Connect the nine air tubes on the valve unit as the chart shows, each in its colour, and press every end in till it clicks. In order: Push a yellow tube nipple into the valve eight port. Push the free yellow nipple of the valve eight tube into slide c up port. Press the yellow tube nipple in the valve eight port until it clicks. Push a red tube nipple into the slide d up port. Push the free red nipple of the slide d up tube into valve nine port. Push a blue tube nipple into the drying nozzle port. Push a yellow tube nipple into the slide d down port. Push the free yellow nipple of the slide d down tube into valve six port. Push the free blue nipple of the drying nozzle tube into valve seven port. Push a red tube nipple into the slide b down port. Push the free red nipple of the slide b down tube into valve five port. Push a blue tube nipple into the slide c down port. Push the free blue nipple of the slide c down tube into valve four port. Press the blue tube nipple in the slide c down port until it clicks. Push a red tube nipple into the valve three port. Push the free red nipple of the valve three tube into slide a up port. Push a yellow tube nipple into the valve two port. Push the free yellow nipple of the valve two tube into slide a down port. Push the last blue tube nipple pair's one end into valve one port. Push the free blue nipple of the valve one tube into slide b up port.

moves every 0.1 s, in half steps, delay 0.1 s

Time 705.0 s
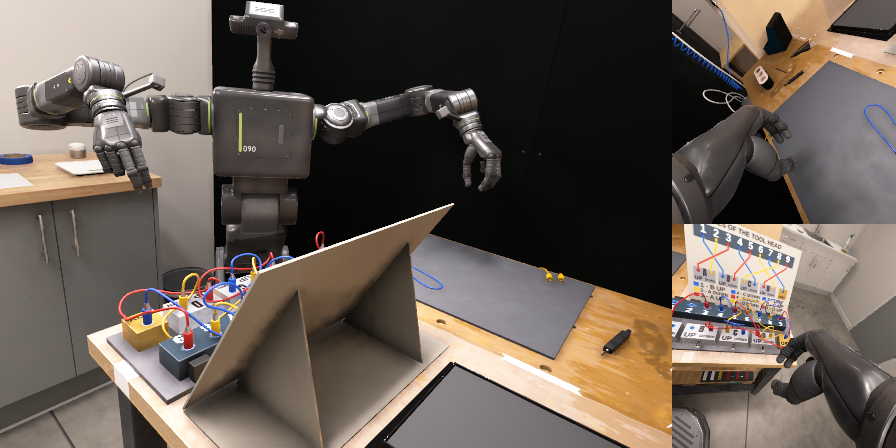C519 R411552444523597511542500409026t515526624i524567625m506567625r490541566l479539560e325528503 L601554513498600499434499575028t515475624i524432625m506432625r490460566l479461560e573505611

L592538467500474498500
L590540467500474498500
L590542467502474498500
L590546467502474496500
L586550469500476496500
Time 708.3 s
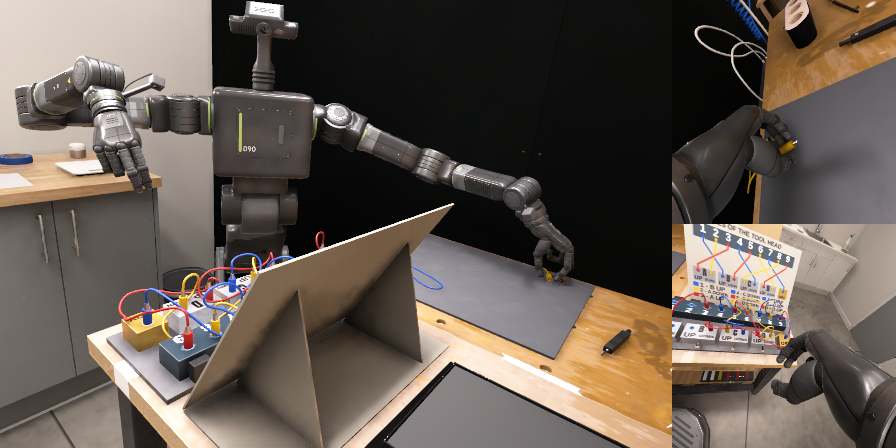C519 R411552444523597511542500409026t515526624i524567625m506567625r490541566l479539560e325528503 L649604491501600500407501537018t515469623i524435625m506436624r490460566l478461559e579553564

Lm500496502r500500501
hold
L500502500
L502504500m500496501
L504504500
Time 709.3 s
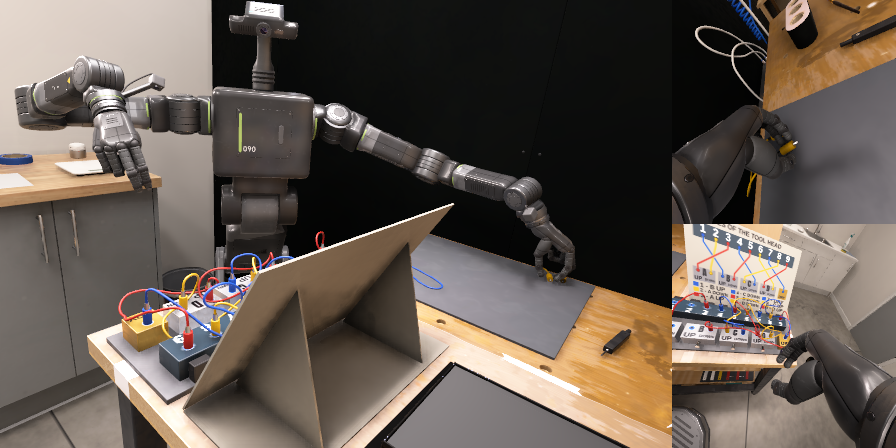C519 R411552444523597511542500409026t515526624i524567625m506567625r490541566l479539560e325528503 L649604491501600500407501537022t515472624i524435625m506435625r490460566l478461560e579553564

L500502500t500496500i500505500m500504500
L498502500500500502500t500496500i500505500m500504500
Li500505500
Lt500496500m500503501
Lt500498499i499501499m500499500
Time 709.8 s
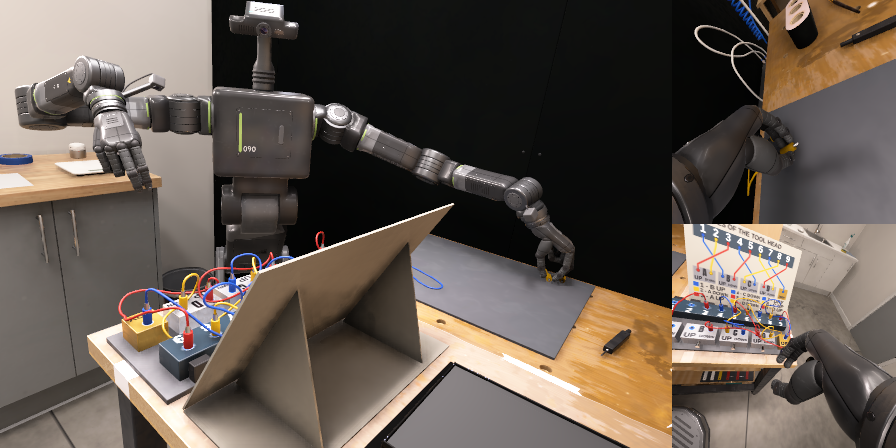C519 R411552444523597511542500409026t515526624i524567625m506567625r490541566l479539560e325528503 L649604491501600500407501537010t515467624i524441626m506441625r490460566l478461560e579553564

Lt501493498i499502499m500501499r500500498l501500498
Lt501491497i499504498m500503498r500500497
Lr500500497l501500497
Li499505499m500504499r500500497
Li499505499r500500497l501500497
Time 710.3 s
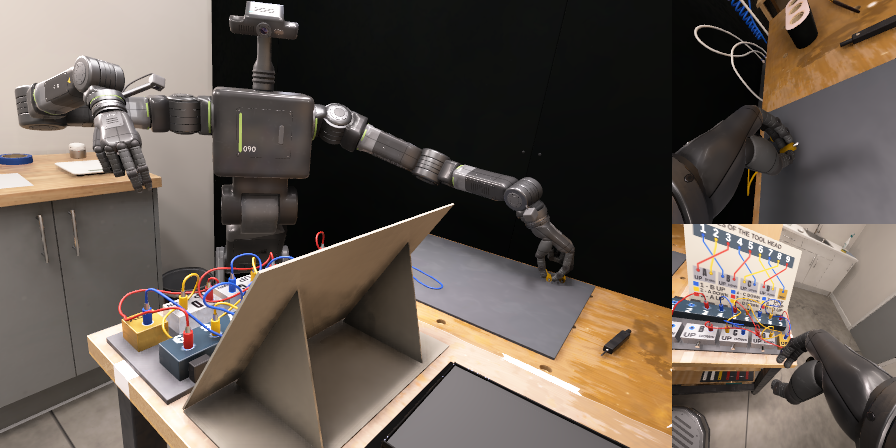C519 R411552444523597511542500409026t515526624i524567625m506567625r490541566l479539560e325528503 L649604491501600500407501537009t515465624i524442625m506442624r490460564l479461558e579553563

Lr500500497
Lr500500497l500500498
Lr500499497l500500498
L496500500
L490498492r500499498l500499498
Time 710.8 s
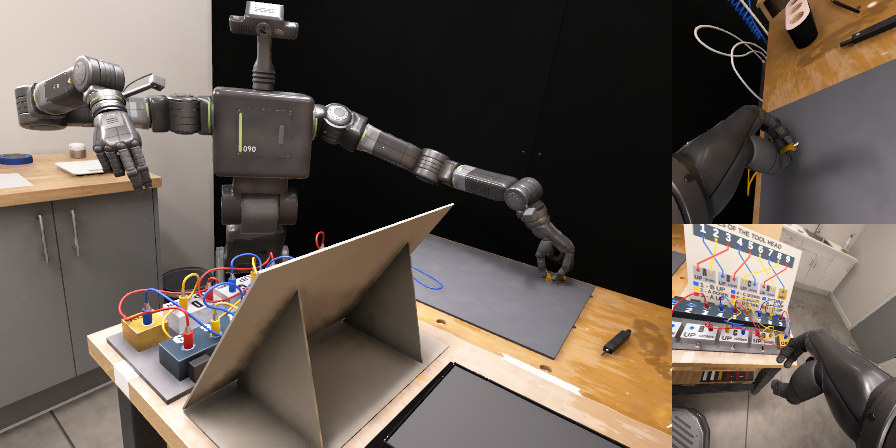C519 R411552444523597511542500409026t515526624i524567625m506567625r490541566l479539560e325528503 L649604491501600500407501537008t515465624i523442625m506442625r490460559l479461554e579553563

L482498484
L470494476
L460492470r499499499l500499499
L452490467
L446490465
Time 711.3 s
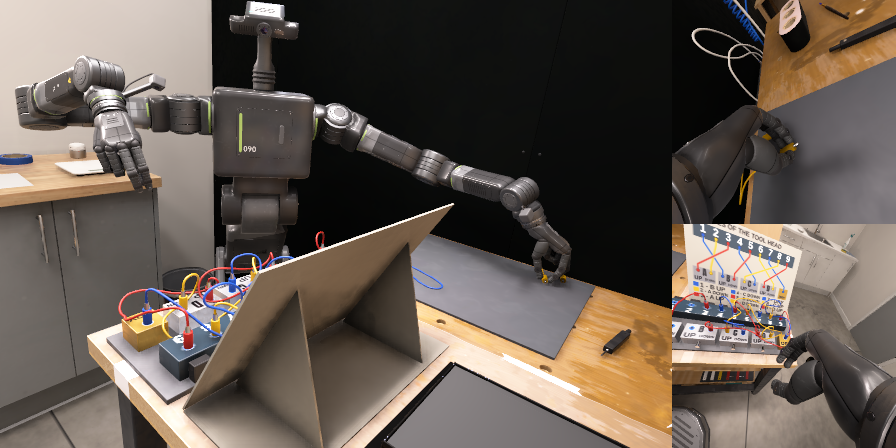C519 R411552444523597511542500409026t515526624i524567625m506567625r490541566l479539560e325528503 L644603486500600500407500537008t515465624i523442625m506442625r490459557l479459552e579553563

L442490465t500491497m500504498r500499499l500499499
L442490465
L442490465
L444490465
L444490465
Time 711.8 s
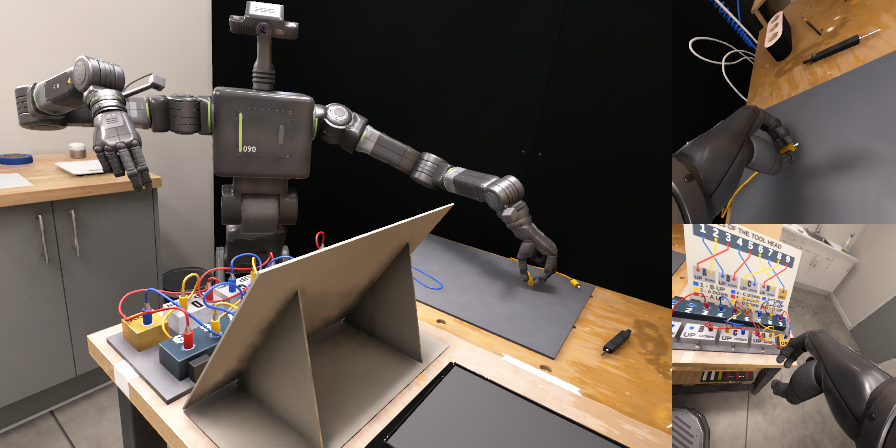C519 R411552444523597511542500409026t515526624i524567625m506567625r490541566l479539560e325528503 L630601477501600500407501537008t515465624i523442625m506442625r490458556l478458551e578556561

L446490467
L450490469
L454492473
L460492476
L468494482e496498486
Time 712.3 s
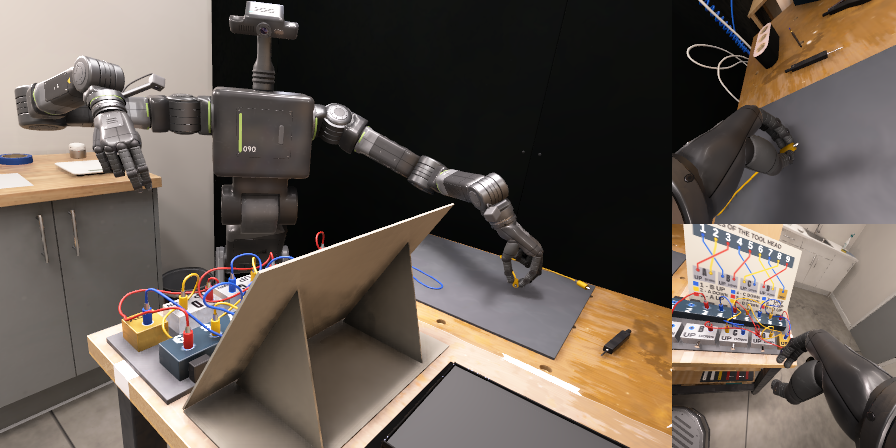C519 R411552444523597511542500409026t515526624i524567625m506567625r490541566l479539560e325528503 L617600469500600500407500537008t515465624i523442625m506442625r490458556l478458551e575558555

L482496490
hold
hold
hold
L500504502t501492498m499505498r500499500
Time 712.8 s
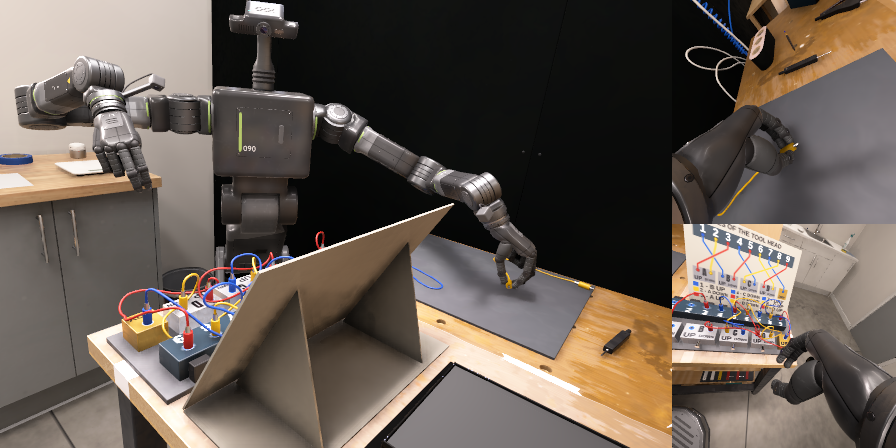C519 R411552444523597511542500409026t515526624i524567625m506567625r490541566l479539560e325527503 L612599466500600500407500537008t515465624i523442625m507442625r490458556l478458551e575558554

L500512502
L500518502
L500516502
L498512502
L498506500
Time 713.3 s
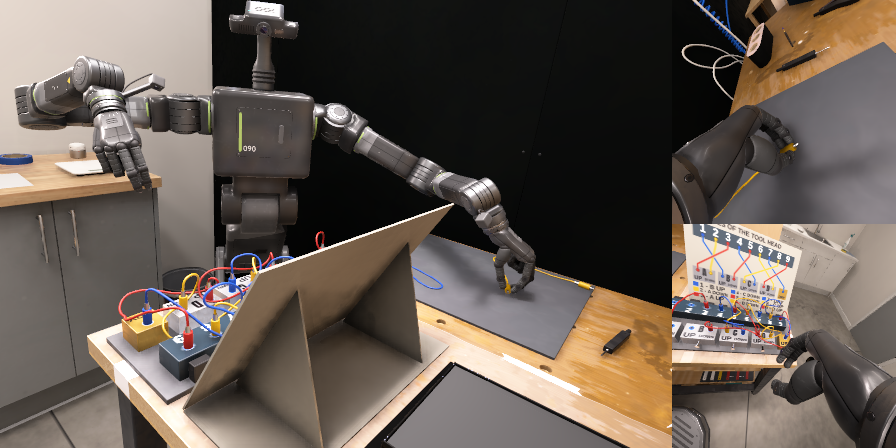C519 R411552444523597511542500409026t515526624i524567625m506567625r490541566l479539560e325527503 L612603466500600500407500537008t515466624i523442625m506443625r490457556l478458551e574559554

L498502500
hold
L500498502
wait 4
L500498502
hold
hold
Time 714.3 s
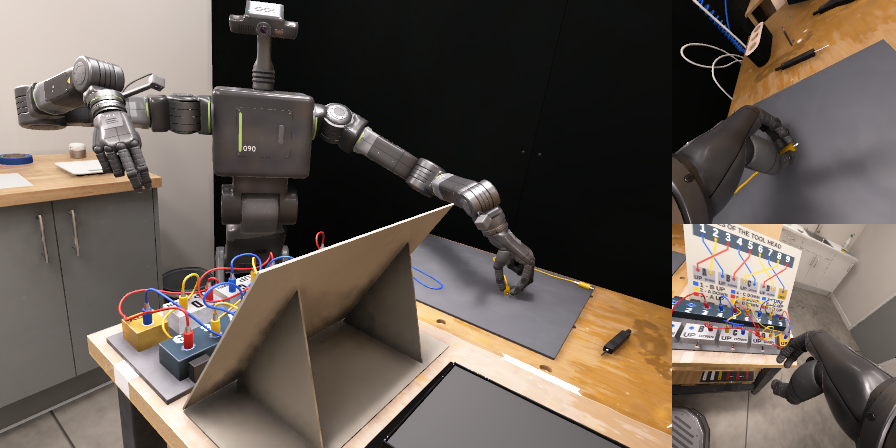C519 R411552444523597511542500409026t515526624i524567625m506567625r490541566l479539560e325527503 L612604466500600500407500537008t515466624i523442625m506443625r490457556l478458551e574559554

hold
L500500502t500496499i500502499m500502499
L500502502t499500500i500501500m500501500
Lt500501500i500499500m500499500
Lt500501500i500498500m500498500
Lt500502500i500497500m500497500
Lt500503500i500497500m500497500
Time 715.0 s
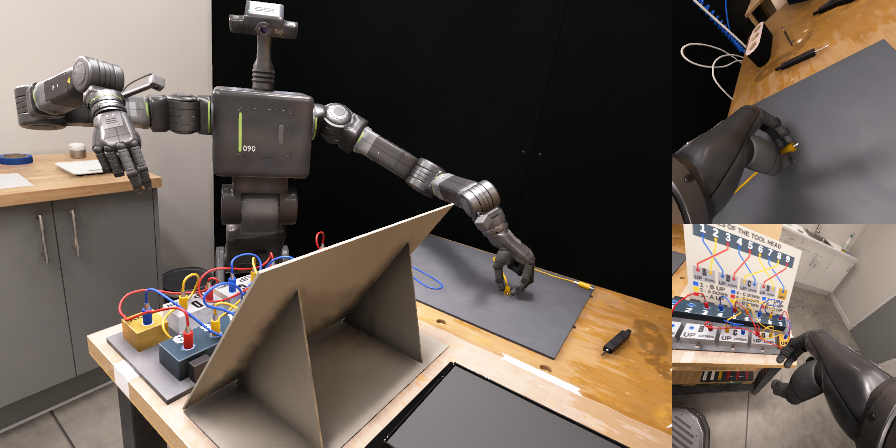C519 R411552444524597511542500409026t515526624i524567625m506567625r490541566l479539560e325527503 L612604466500600500407500537011t515468624i524441625m506441625r490457556l478458551e574560554

Lt500498500i500501500m501499500r500503510l501503509
L498500500t501493499i500504499m500502500r500503509l501503508
Lt501489498i499506499m500505499r500501504l501501504
L500498502t501490497i499505498r500500497l501499498
L500500502i499505498m500505498r500500497
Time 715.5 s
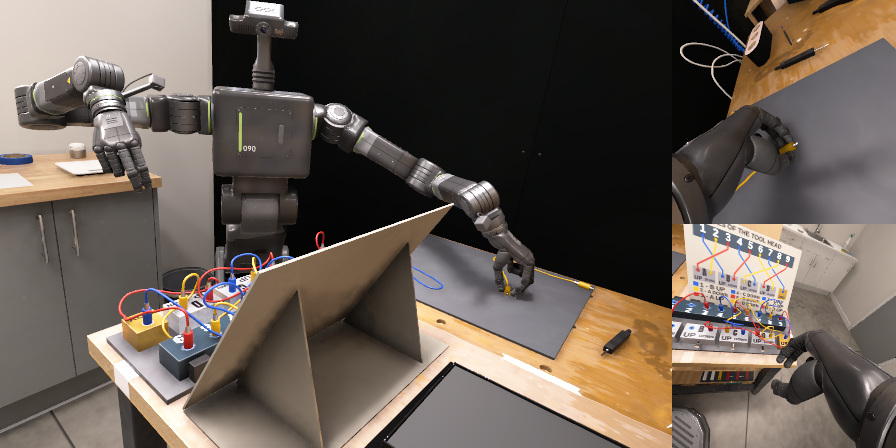C519 R411552444523597511542500409026t515526624i524567625m506567625r490541566l479539560e325527503 L612604466500600500407500537010t515466624i524441625m506440625r490460564l479461558e574560554

Lt501491497r500500497l500500498
L500502500r500500497l500500498
Ll500500498
Lr500499497l500499498
hold
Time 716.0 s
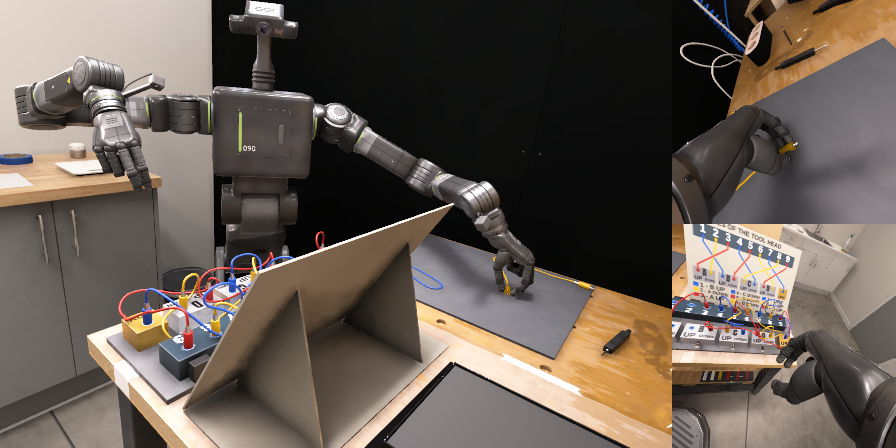C519 R411552444524597511542500409026t515526624i524567625m506567625r490541566l479539560e325527503 L612604466500600500407500537009t515466624i523441625m506441625r490460559l479460553e574560554

hold
Lr500499499l500499498
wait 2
L492468506
L484434510498500500500
L468404512492502502500
L450402515488504506500
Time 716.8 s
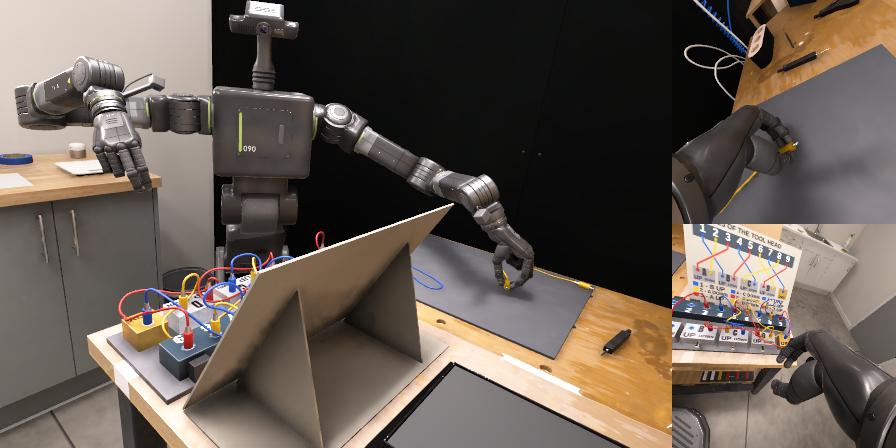C519 R411552444523597511542500409026t515526624i524567625m506567625r490541566l479539560e325528503 L611598467500600499407501537009t515466624i523441625m506441625r490458556l478458551e575558555

L438398517484504508500
L434402517482504510500
L432404517482506510500
L432404515482506510500e512474520
L430404515482506510500e510474514
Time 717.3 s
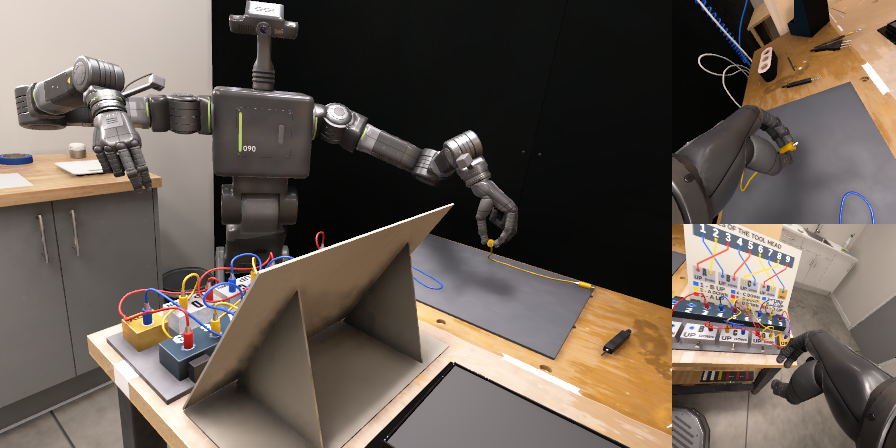C519 R411552444523597511542500409026t515526624i524567625m506567625r490541566l479539560e325527503 L596574470494599486409500541009t515466624i523441625m506441625r490458556l478458551e579552563

L430406515482506510500
L428406515480506512500
L428406513480506512500
L430408513480506510500
L430408513480506510500
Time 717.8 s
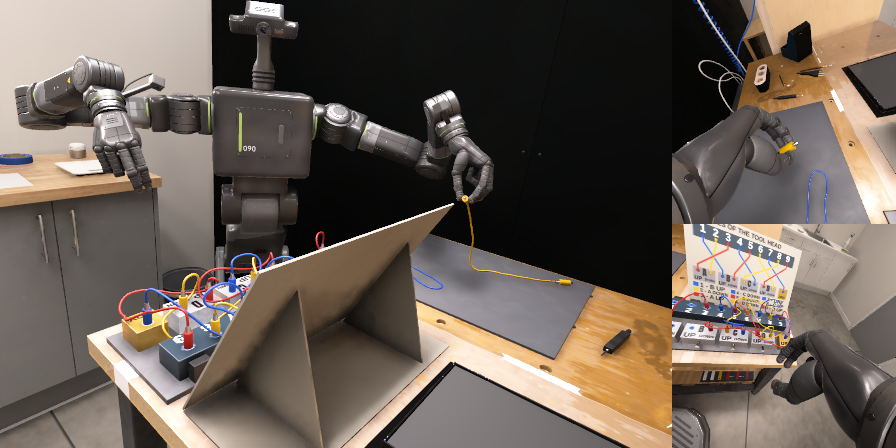C519 R411552444523597511542500409026t515526624i524567625m506567625r490541566l479539560e325528503 L578550474485594470411500545009t515466624i523441625m506441625r490458556l478458551e581547564

L432408513482506510500e504472480
L436414513482506510500e506462486
L446428511486506508500e508458496
L458446510488504506500e504468494
L476468506494502504500e502484494
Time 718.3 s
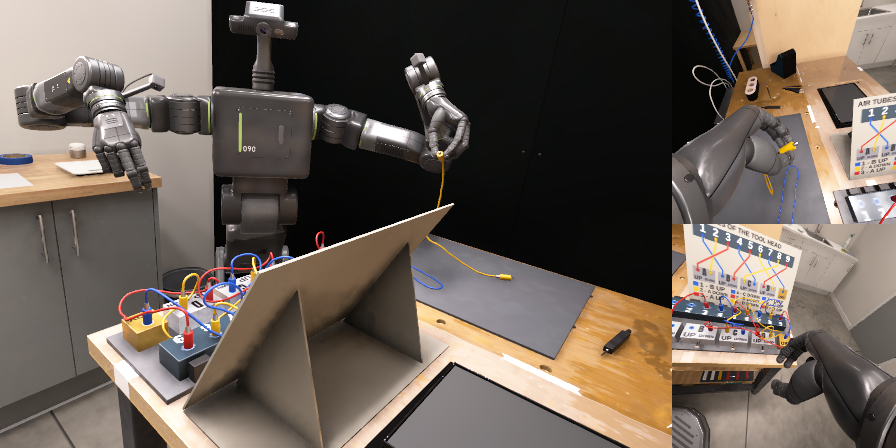C519 R411552444523597511542500409026t515526624i524567625m506567625r490541566l479539560e325528503 L561529476476587456413500549009t515466624i523441625m506441625r490458556l478458551e582540560

hold
hold
hold
hold
hold
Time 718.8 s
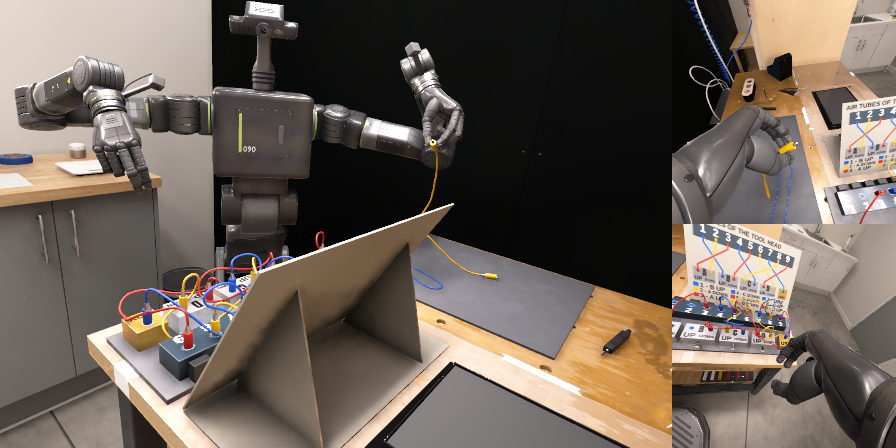C519 R411552444523597511542500409026t515526624i524567625m506567625r490541566l479539560e325528503 L558525477474585454413500550009t515466624i523441625m506441625r490458556l478458551e582538559

hold
hold
hold
hold
hold
hold
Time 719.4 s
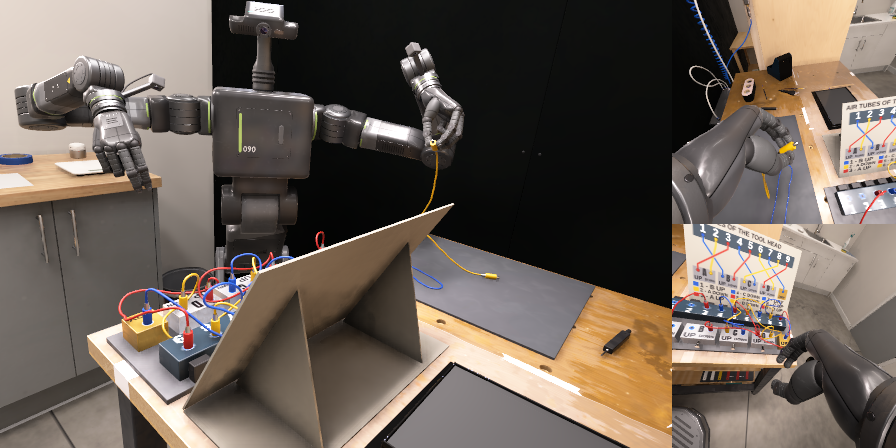C519 R411552444523597511542500409026t515526624i524567625m506567625r490541566l479539560e325528503 L558525477474585454413500550009t515466624i523441625m506441625r490458556l478458551e582538559

hold
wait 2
L498498500
L498498498 B500500501
L496498496500502500500 B500500503
L496498494 B500499505
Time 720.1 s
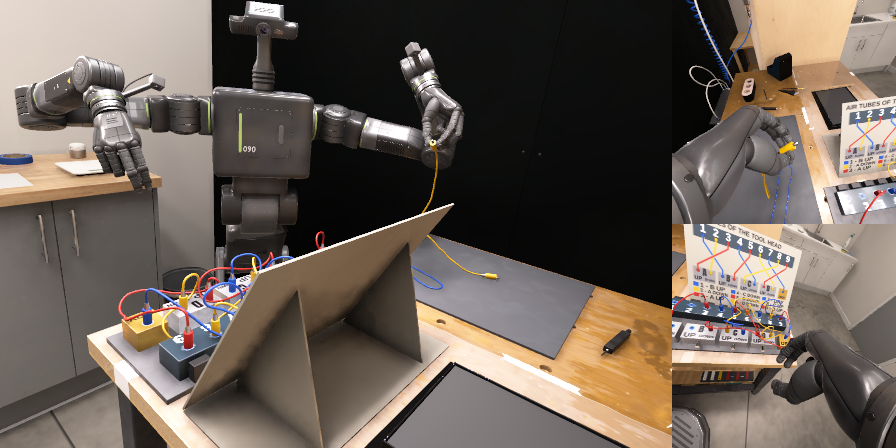C519 R411552444523597511542500409026t515526624i524567625m506567625r490541566l479539560e325528503 L558525477474585454413500550009t515466624i523441625m506441625r490458556l478458551e582538559

L494498492500502500500 B500499506
L492498490500502500500 B500499506
L492498488498504500500 B500499507
L492498488498504500500 B500499509
L492498486500504500500i500504500m500505498r499499499 B500499510
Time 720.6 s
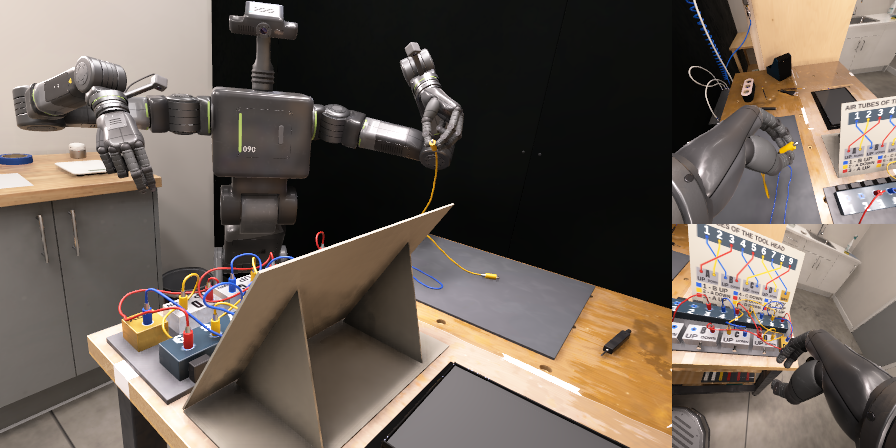C519 R413552443523597512544500410026t515526624i524567625m506567625r490541566l479539560e326528500 L558525476474585454414500550009t515466624i523441625m506441625r490458556l478458551e581538559

L490498484500504500500 B500499511
L488498482500506500500 B500498512
L486498480500506500500 B500498514
L484498478500506500500 B500498515
L484498478500506500500 B500498515
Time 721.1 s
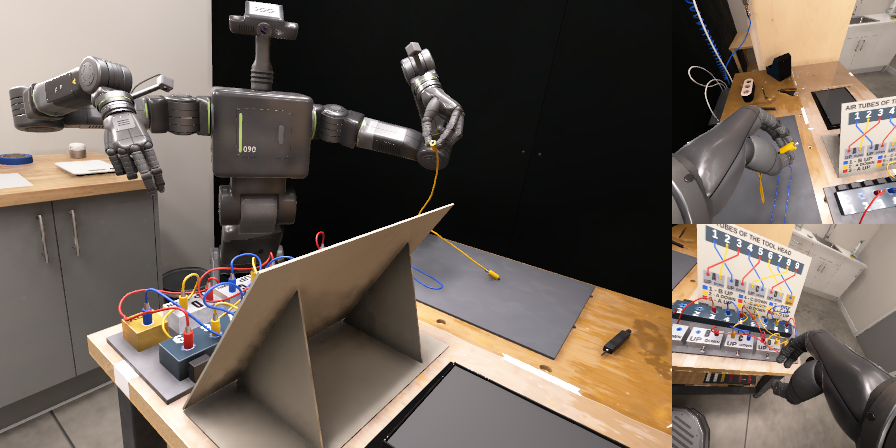C519 R418552442523597513548500412026t515526624i524567625m506567625r490541566l479539560e329528495 L558525476473585454414500550009t515466624i524442626m507441625r490457556l478458551e579539560

L484498476500506500500 B500498516
L482500474500506500500 B500498517
L482500474500508500500 B500498519
L480498474498508500500 B500497519
L480496472498508500500 B500497520
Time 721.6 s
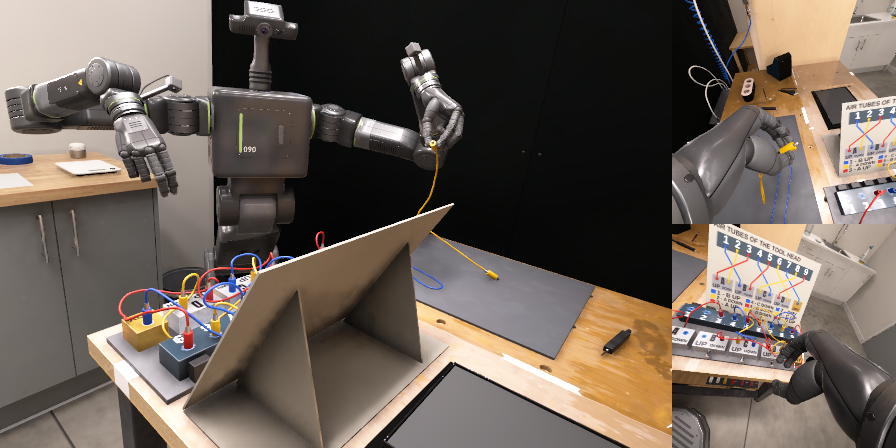C519 R425552440522597514554500416026t515526624i524567625m506567625r490541566l479539560e332528488 L558525476474585455414500550009t515466624i524442626m507441625r490457556l478458551e577539561

L478498470500508500500 B500497521
L478498468500508500500 B501497522
L478498468500508500500 B501497522
L478498466500510500500 B500497522
L476498466500510500500 B500497523
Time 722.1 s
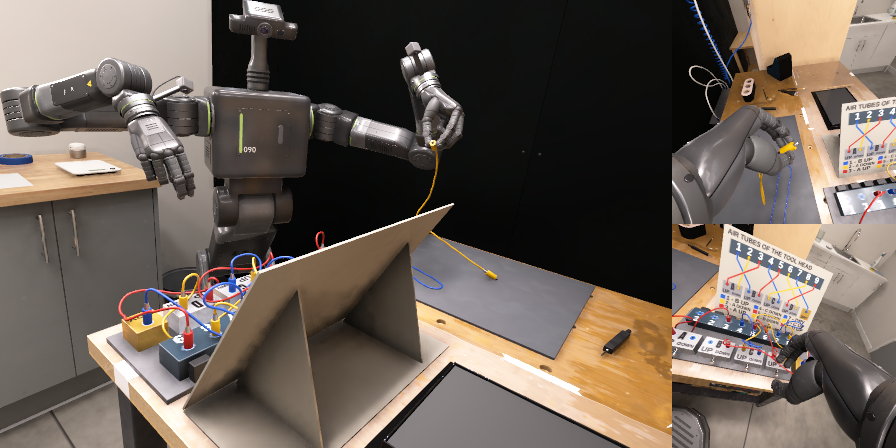C519 R433552438521597516560500420026t515526624i524567625m506567625r490541566l479539560e337528478 L558525476474585454413500550009t515466624i524442626m507441625r490457556l478458551e573539562

L476498468498510500500 B500497524
L474498468498510500500 B500497524
L476498466500510500500 B500497525
L476498464500510500500t502491498i499505498 B500497525
L474498462500510500500 B500497526
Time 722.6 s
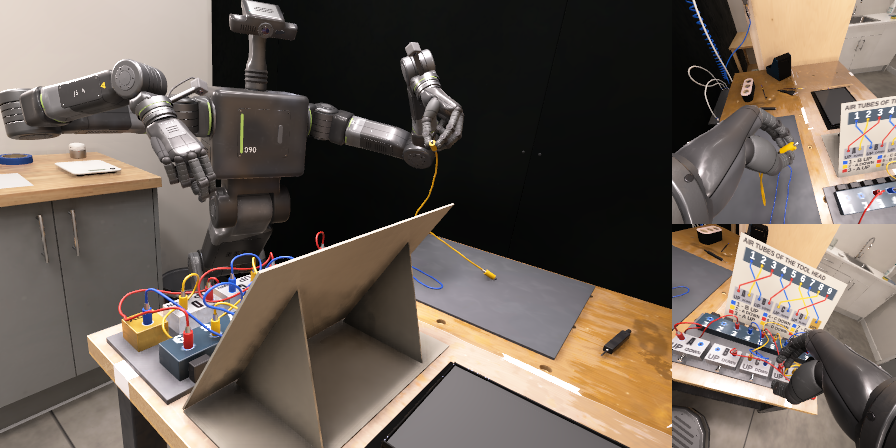C519 R443552437519597517567500425026t515526624i524567625m506567625r490541566l479539560e343528469 L558525476473585454414500550009t515466624i524442626m507441625r490457556l478458551e569539564

L474500464498510500500 B500496526
L474498464498510500500 B500496526
L472498464500510500500 B500496526
L472496462500512500500 B500497526
L474496464500510500500 B500497527
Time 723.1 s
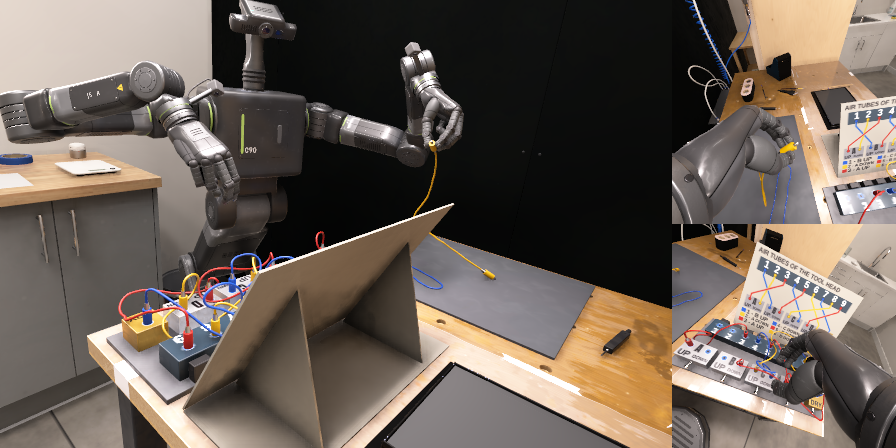C519 R453552436518597519573500432026t515526624i524567625m506567625r490541566l479539560e351528459 L557525476474585454413500550009t515466624i524442625m507442625r490457556l478458551e565539566

L474498464498510500500e490492470 B501497527
L474498464498510500500e492492474 B501496526
L474498464500512500500 B500496526
L472498464500512500500 B500497526
L472496466498510500500 B500497526
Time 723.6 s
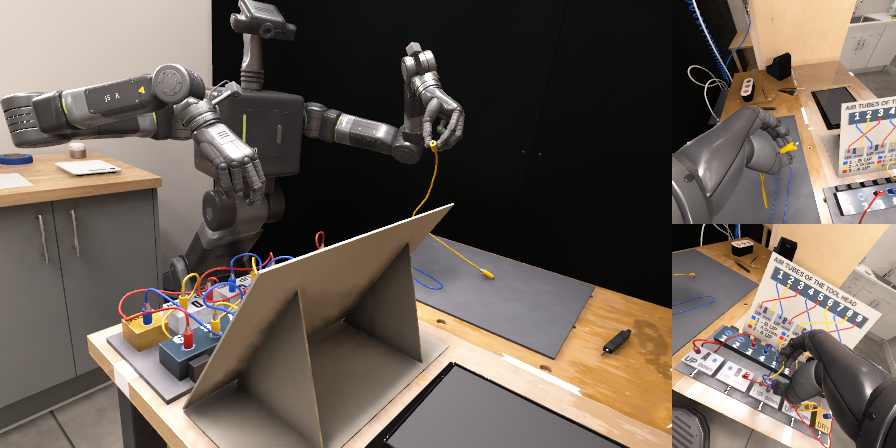C519 R464553436516597521580500439026t515526624i524567625m506567625r490541566l479539560e360528450 L558525476473585455414500550009t515466624i524442625m507442625r490457556l478458551e561537569

L476498466498510500500 B500497525
L476500466500510500500 B500497525
L474498466500510500500 B500497524
L476496468500508500500 B500496524
L476496468500508500500 B500496523
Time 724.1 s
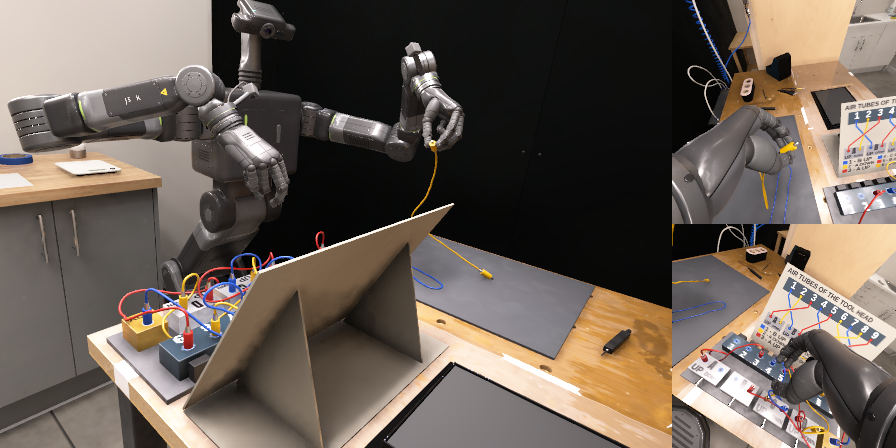C519 R474552438514597522585500447026t515526624i524567625m506567625r490541566l479539560e370528442 L558525476473585454414500550009t515466624i524442625m507442625r490457556l478458551e556536571

L476496470498510500500 B500497523
L478500470498510500500 B500498522
L480498472500508500500 B500497522
L480498474500508500500 B500497521
L478496472500508500500 B500497520
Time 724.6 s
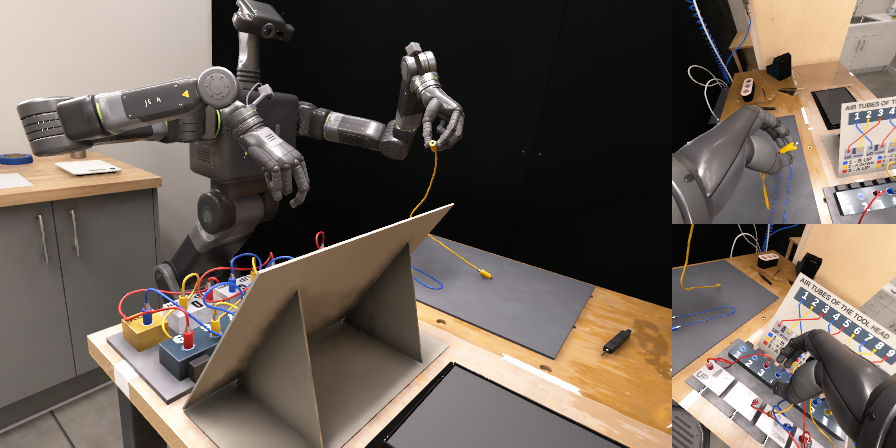C519 R483552440512597523589500454026t515526624i524567625m506567625r490541566l479539560e379528435 L558525476473585454413500550009t515466624i524442625m507442625r490457556l478458551e551535572

L478498474500508500500 B501498519
L480496476498508498500 B501498519
L484498478498508500500 B500498518
L484498478500506500500 B500497517
L482496480500506500500 B500498515
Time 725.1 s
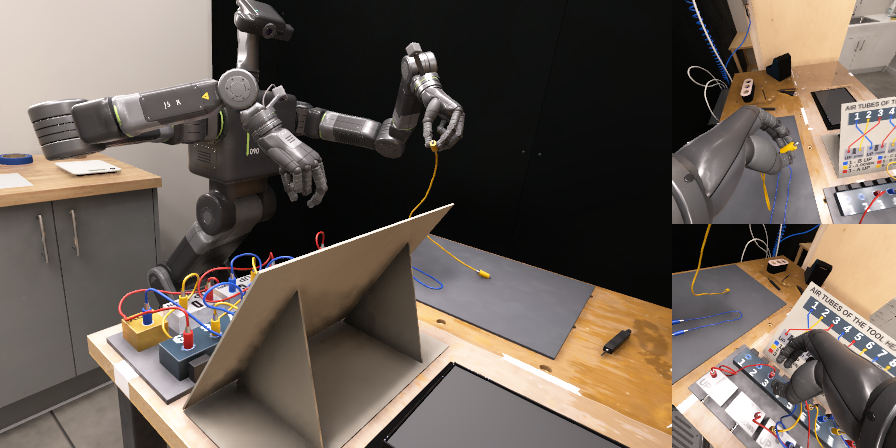C519 R490553443510597524592500460026t515526624i524567625m506567625r490541566l479539560e387528430 L558525476473585454414500551009t515466624i524442625m507442625r490457556l478458551e548534573

L482498480500506500500 B500498515
L486500484500506500500 B500498514
L490498486 B500498512
L490496486498504500500 B500499511
L488498488498504500500 B500499510
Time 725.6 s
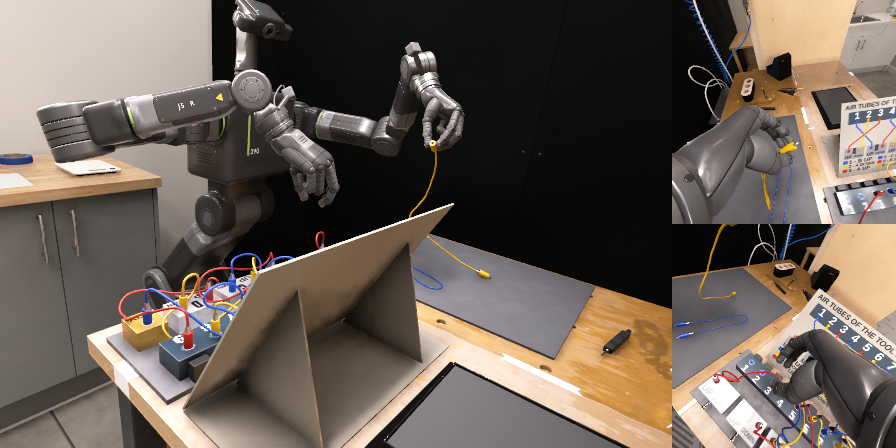C519 R495552444509597524594500465026t515526624i524567625m506567625r490541566l479539560e393528427 L558525476474585454413500550009t515466624i524442625m507442625r490457556l478458551e545533573

L490498492500504500500 B500499509
L490498492 B500499508
L492496492500502500500 B500499507
L494496494500502500500 B500499506
L496498496 B500499505
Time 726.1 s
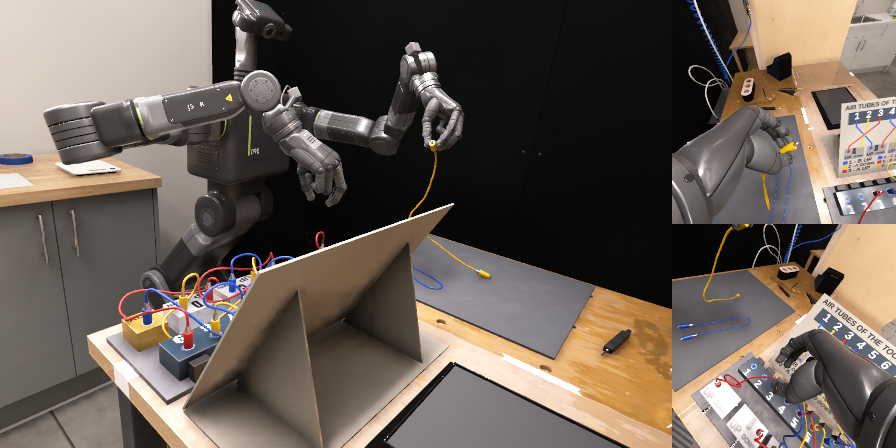C519 R498552446508597525595500468026t515526624i524567625m506567625r490541566l479539560e397528425 L558525476473585454413500550009t515466624i524442625m507442625r490457556l478458551e543533573

L496498498500502500500 B500500503
B500500502
Lt500490497i499504498
L498496504
hold
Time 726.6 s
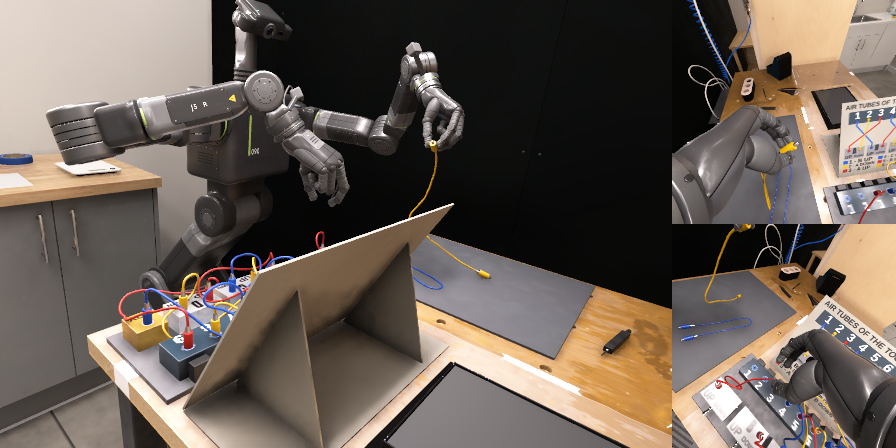C519 R499552446508597525595500468026t515526624i524567625m506567625r490541566l479539560e398528425 L558525476473585454413500550009t515466624i524442625m507442625r490457556l478458551e542532573

hold
Rt500497500i500504500m500504500 L488486526
R504498506 L477474548
R528502518494492500500t500497500 L473468562
R558508531488484500500 L473470564
